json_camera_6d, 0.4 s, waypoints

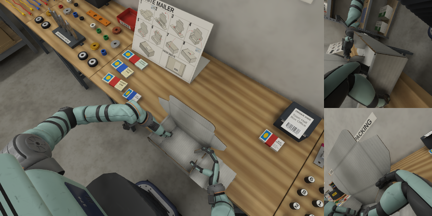R 143 190 749, -73 -54 42, 66 -72 22, 57, tips 15 4 105, 18 73 105, 7 75 105. L 2 94 863, 30 6 95, -75 -60 27, 48, tips 13 -20 104, 17 -81 106, 3 -81 106. Base. Camera 1678, -8 -47 -88
{"right": {"position": [0.143, 0.190, 0.749], "rotation": [-0.184, -0.439, -0.879, 0.657, -0.721, 0.222], "gripper": 0.057, "thumb": [0.015, 0.004, 0.105], "index": [0.018, 0.073, 0.105], "middle": [0.007, 0.075, 0.105]}, "left": {"position": [0.002, 0.094, 0.863], "rotation": [-0.593, 0.794, 0.134, -0.748, -0.604, 0.275], "gripper": 0.048, "thumb": [0.013, -0.020, 0.104], "index": [0.017, -0.081, 0.106], "middle": [0.003, -0.081, 0.106]}, "base": [0.000, 0.000, 0.000]}

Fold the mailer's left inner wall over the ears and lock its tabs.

{"right": {"position": [0.144, 0.192, 0.753], "rotation": [-0.182, -0.449, -0.875, 0.657, -0.718, 0.232], "gripper": 0.061, "thumb": [0.012, 0.002, 0.104], "index": [0.018, 0.075, 0.105], "middle": [0.004, 0.075, 0.105]}, "left": {"position": [0.003, 0.093, 0.868], "rotation": [-0.601, 0.782, 0.166, -0.749, -0.624, 0.222], "gripper": 0.028, "thumb": [0.014, -0.029, 0.102], "index": [0.018, -0.073, 0.107], "middle": [0.003, -0.077, 0.106]}, "base": [0.000, 0.000, 0.000]}
